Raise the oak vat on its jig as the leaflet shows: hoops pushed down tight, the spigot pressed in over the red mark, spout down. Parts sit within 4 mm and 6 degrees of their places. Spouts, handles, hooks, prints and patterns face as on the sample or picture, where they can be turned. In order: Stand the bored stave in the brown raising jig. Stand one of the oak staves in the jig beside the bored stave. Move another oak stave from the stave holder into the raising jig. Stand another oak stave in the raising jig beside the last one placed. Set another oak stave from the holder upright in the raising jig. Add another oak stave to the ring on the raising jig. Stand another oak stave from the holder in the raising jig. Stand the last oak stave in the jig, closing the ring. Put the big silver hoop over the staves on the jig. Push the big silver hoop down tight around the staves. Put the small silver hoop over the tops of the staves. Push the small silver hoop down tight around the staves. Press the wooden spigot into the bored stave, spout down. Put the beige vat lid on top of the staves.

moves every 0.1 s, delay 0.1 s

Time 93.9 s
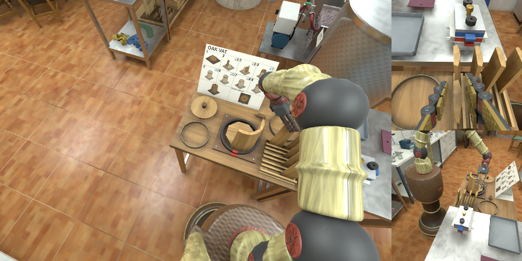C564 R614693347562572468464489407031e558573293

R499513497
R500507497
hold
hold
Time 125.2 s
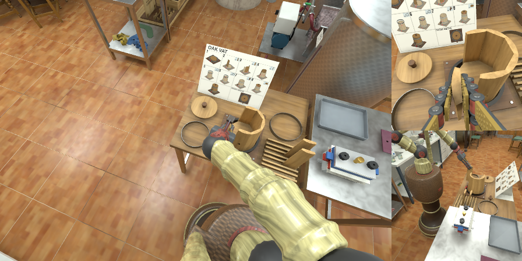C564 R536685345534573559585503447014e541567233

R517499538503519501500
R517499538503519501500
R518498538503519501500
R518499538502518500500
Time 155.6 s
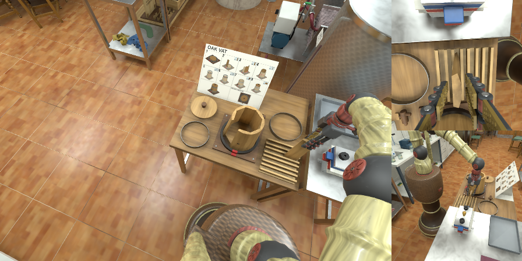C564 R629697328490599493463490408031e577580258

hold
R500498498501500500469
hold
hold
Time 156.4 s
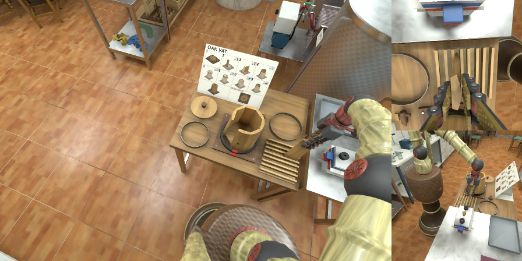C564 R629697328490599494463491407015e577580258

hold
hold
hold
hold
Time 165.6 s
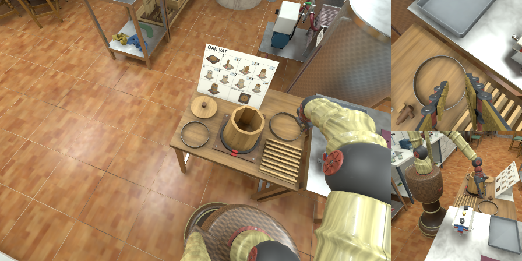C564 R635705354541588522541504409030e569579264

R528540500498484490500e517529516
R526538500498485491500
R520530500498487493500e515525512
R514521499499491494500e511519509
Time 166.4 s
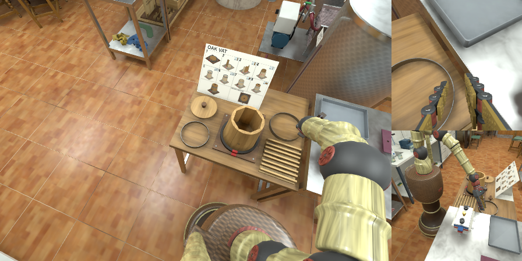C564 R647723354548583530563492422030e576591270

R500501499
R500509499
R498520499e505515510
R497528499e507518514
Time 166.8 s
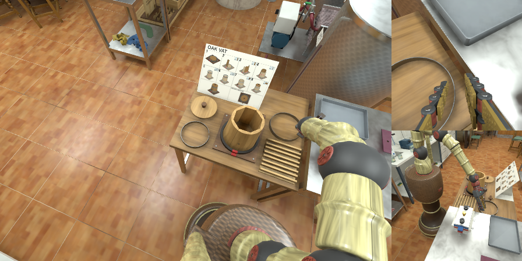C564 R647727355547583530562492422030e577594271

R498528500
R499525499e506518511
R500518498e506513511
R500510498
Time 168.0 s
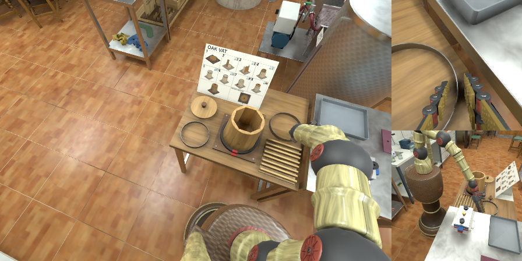C564 R647739354548583530562493422021e579602275

hold
hold
hold
hold
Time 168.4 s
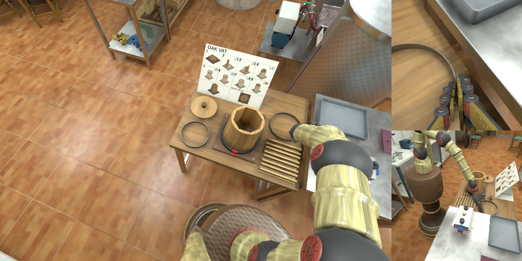C564 R647739354548583530562493422002e579602275

hold
hold
hold
hold
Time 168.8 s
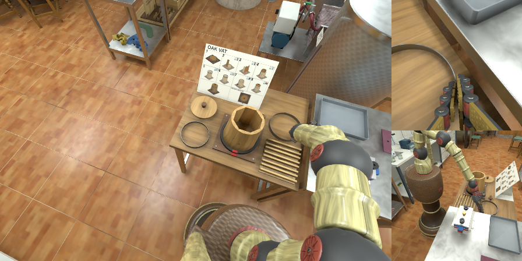C564 R647739354548583530562493422001e579602275

R499486498
R497472497500501500500
R490459496500504501500
R481454492500508502500
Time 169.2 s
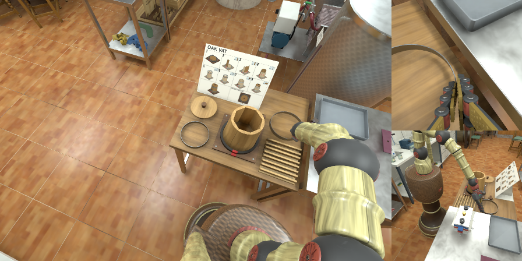C564 R645731354548583529561493421001e577593273

R474451489500511502500
R469451487499513502500
R468452486499515502500
R468452487499515503500
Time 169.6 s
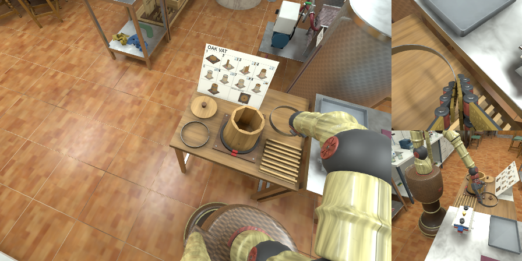C564 R633711349551584520546493411001e569576270

R468452487499514503500
R468452487499514503500
R467453486499515503500
R465454486500515503500e482478486
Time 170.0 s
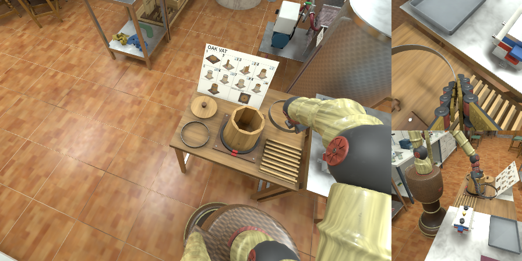C564 R620692344551585509528493404001e561562264

R461458487500515502500e482484486
R456463489499516501500
R450474490499516500500
R446483493500516500500
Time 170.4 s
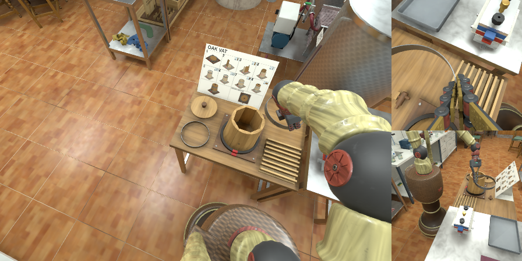C564 R602678340551586497506493400001e553556259

R444493494500516499500
R443499495500515499500
R442503496499514499500
R442503496500514499500
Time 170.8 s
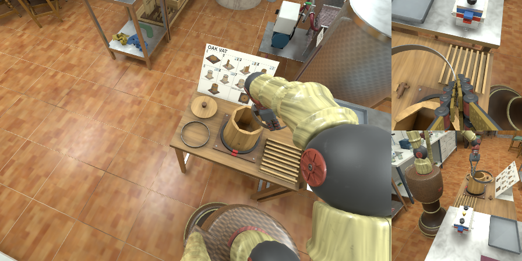C564 R579677338552584485485492401001e545557263

R444503496500514499500
R447503495500513499500
R457502496500511499500
R469501497500508499500
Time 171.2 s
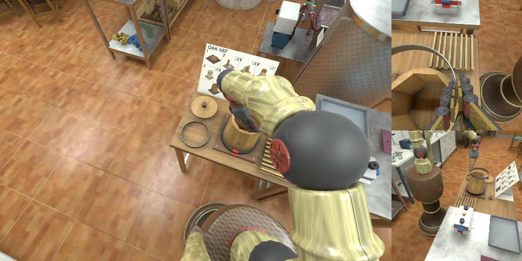C564 R558679337551583476468492406001e538560269

R484500498
R495499498
R500498498501501501500
Re499506502
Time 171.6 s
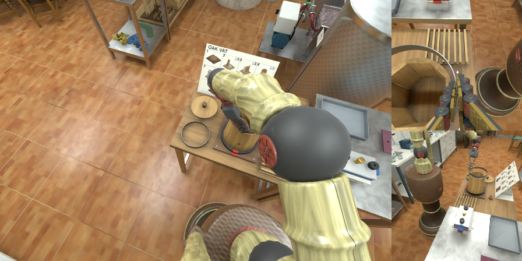C564 R553679337550583474464492407001e537561270

hold
hold
hold
hold
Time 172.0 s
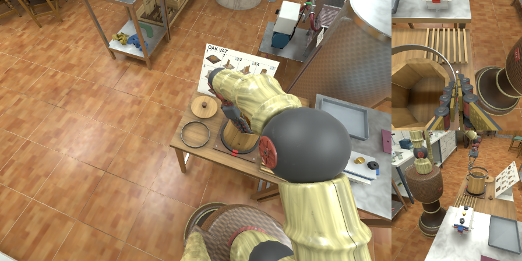C564 R553679337549583474464492407001e537562270

R501502500497500501500
R502506501493501502500
R503511504489501503500
R503513505486501504500
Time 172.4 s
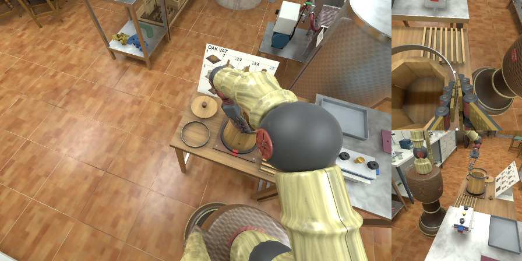C564 R554682339546581465463482409001e537565278

R503511504485501505500
R503509503486500506500
R502505502489500505500
R502502500492500503500
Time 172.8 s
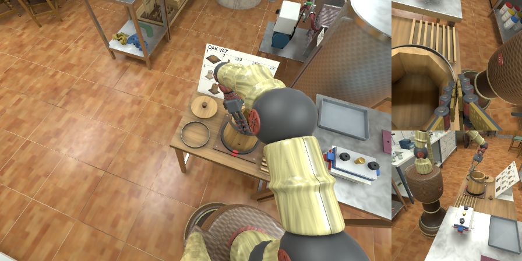C564 R555687340540576448465460415001e538574289

R501500499
hold
hold
R500498499500500500510
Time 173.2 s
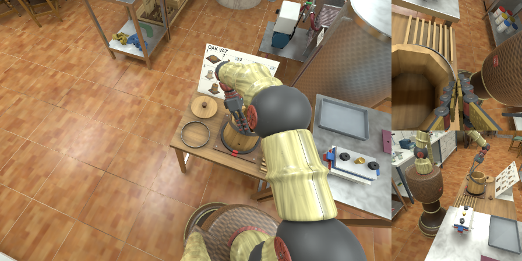C564 R555687340539574446465457417001e538575291

hold
hold
hold
hold
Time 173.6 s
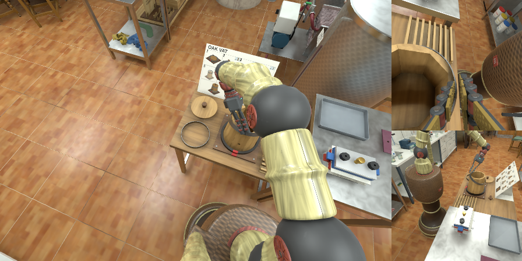C564 R555687341539574445465457417015e538576292

hold
R501499497501500500524
R501496497502500502500
R501492497505501504500
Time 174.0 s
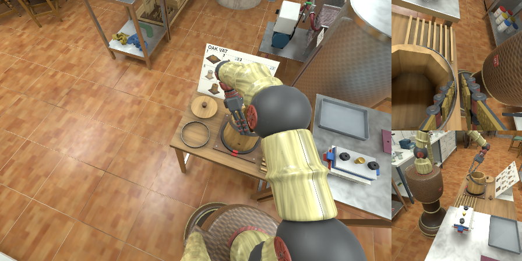C564 R555687340538575446466457416025e539575291

R502493497509502506500
R502496497512503509500
R501498497514504511500
R501499498515504511500
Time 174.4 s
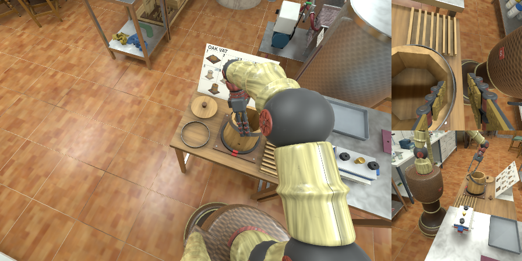C564 R555686340527586458467467412040e543567282

R501499498515503511500
R502499498515503511500
R502499498515503511500
R502499497514503511500
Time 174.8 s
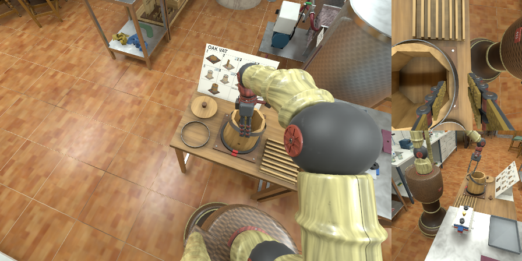C564 R556686340511597477466482408040e547559269

R501500497513503511500
R501501498512503509500
R501508497507502506500
R500512498503501503500
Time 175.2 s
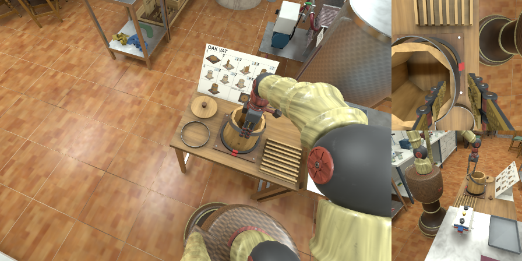C564 R556688340498600492464492407040e550557261

R500511498
Re499507499
hold
R500497498501500500472
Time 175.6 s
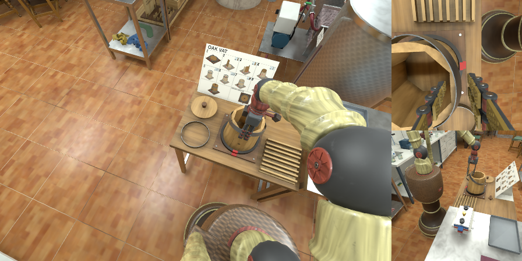C564 R556691339497600493464492407040e550558260

hold
hold
R500498499
hold
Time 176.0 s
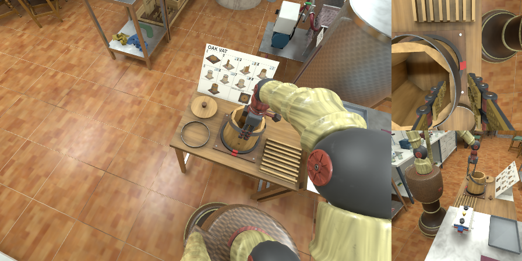C564 R556691339497600493464493407038e550558261

hold
hold
hold
hold
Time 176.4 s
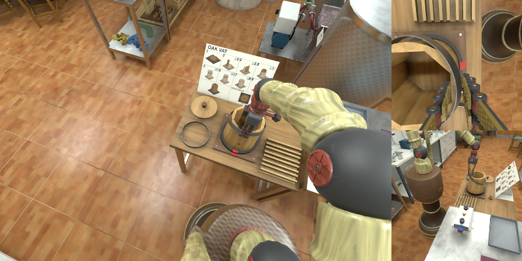C564 R556691339497600493464493407019e550558260

hold
hold
hold
hold
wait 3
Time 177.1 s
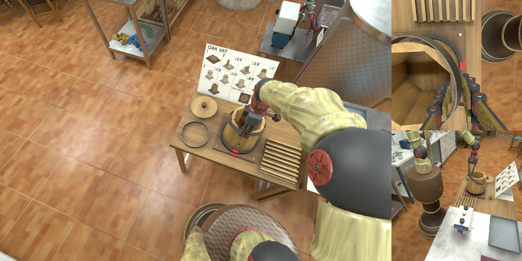C564 R556691339497600493464492407019e550558260

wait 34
R500500498
R500505497
R500513496
R499525495
R499537494
R499544493
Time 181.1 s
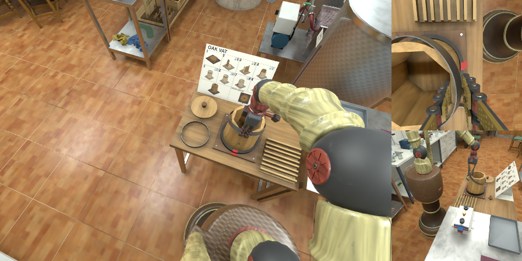C564 R556695341498600495464494407019e551561265

R499548493
R498556492
R498549491
R499541492
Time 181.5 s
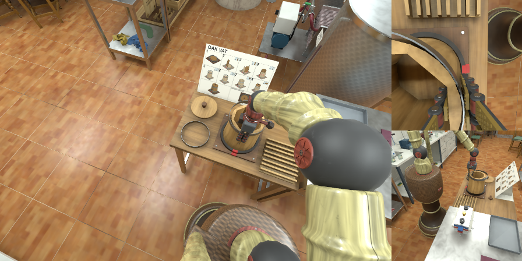C564 R555711340498600494464493407016e551568272

R499532493500500500514
R499522494
hold
R500511495
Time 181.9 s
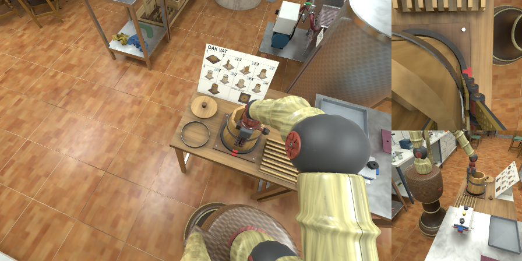C564 R555719339498600494464493407018e551571275

hold
Re500506498
hold
hold
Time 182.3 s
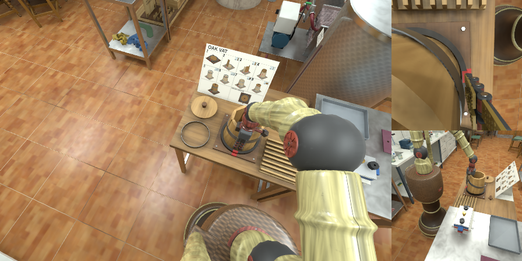C564 R555722337498600493464493407029e551573273

hold
hold
hold
hold
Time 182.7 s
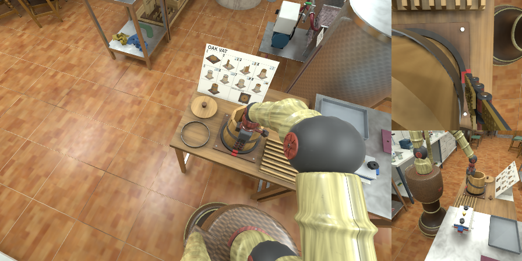C564 R555722337498600493464493407029e551573274

R500498498500500500509
hold
R500498499
hold
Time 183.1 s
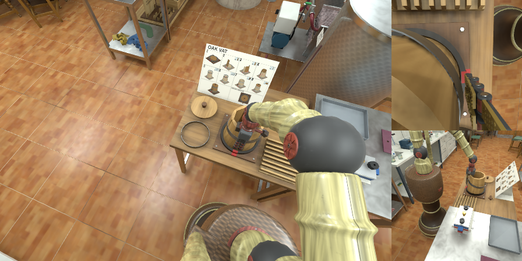C564 R555722337498600493464493407031e551573274

hold
hold
R500494499
R501485500
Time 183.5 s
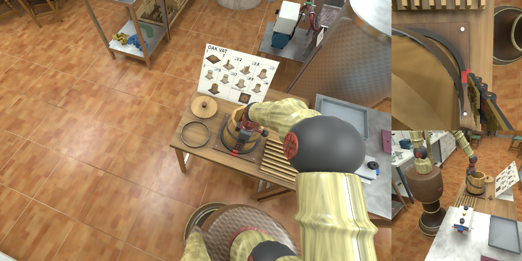C564 R555721337498600493464493407038e551572273

R501474501
R502467501e500487489
R502464502e500487488
R501464501e500488488
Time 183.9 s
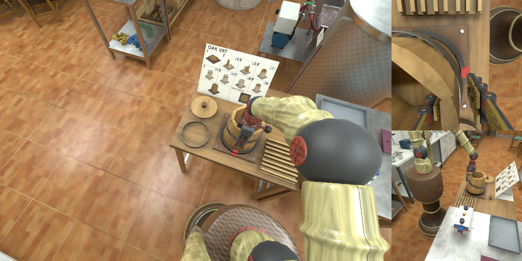C564 R556709338498600494464493407038e551566268

R501467501
R501474501
R501483501
R501492499
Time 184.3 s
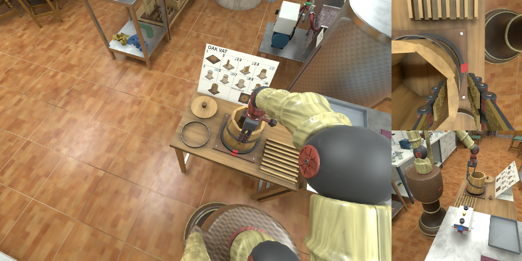C564 R556699339498600493464493407038e551562264

hold
hold
R500498499500500500475
hold
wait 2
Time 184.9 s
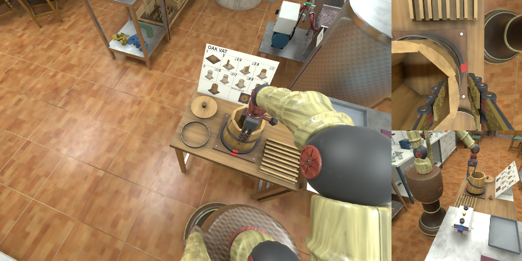C564 R556699339498600493464493407037e551562264

hold
hold
hold
hold
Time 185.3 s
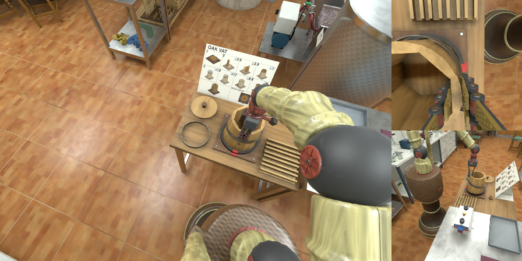C564 R556699339498600493464493407015e551562263

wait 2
R500505497
R500512497
R500518496
R500520496
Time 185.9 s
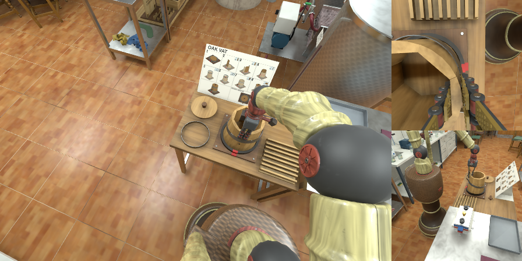C564 R556701340498600494464493407015e551563265

R500514496
hold
hold
R499513496
R499519496
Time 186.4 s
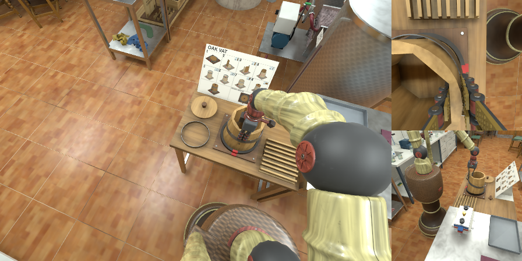C564 R556704340498600493464493407015e551565267

R499525495
R500524496
R500515496
hold
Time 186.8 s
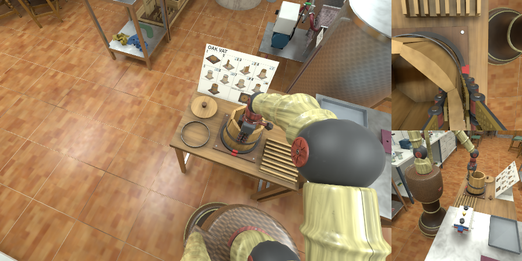C564 R556710339498600493464493407015e551568270

hold
R500502497500500501497
hold
R500502497500500500500
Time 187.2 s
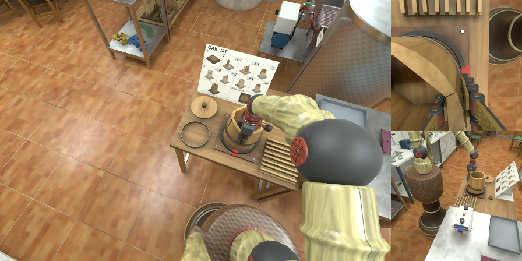C564 R555711339497600493464492407015e551568270

hold
hold
R500507497
R500512497
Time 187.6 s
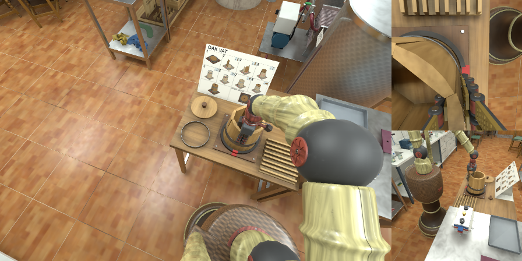C564 R555711339497600493464493407015e551568270

R500516496
R500516496500500500508
R500512496
R500509496500500500507
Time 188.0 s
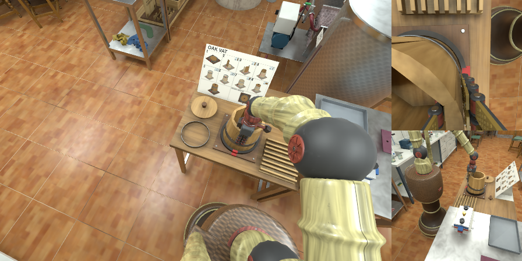C564 R555715339497600493464493407015e551570272

hold
hold
hold
hold
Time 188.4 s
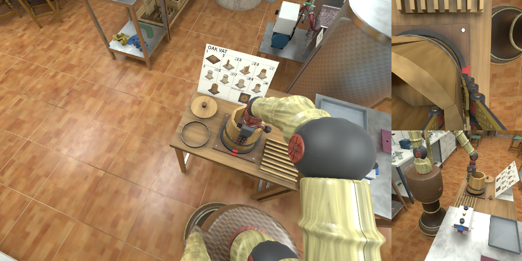C564 R555715339497600493464493407015e552570272

hold
R500504497500500499512
R500500497
R500499497
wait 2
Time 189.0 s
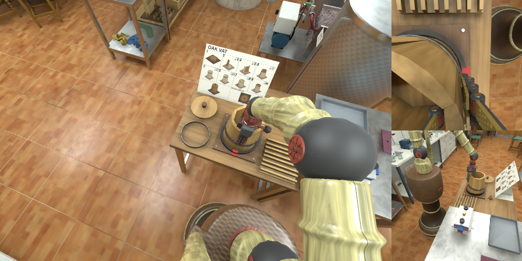C564 R555715338497600493464493407020e551569270

R500498497500500500500
R501497499
hold
hold
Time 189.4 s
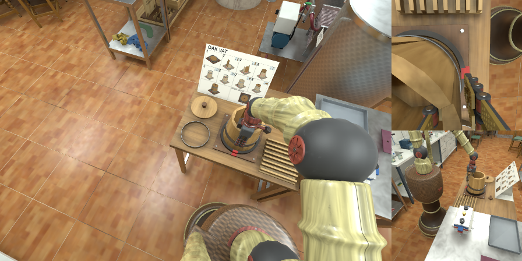C564 R555715338497600493464493407027e551569271

hold
R500488499500500500503
R500475500
R501461502
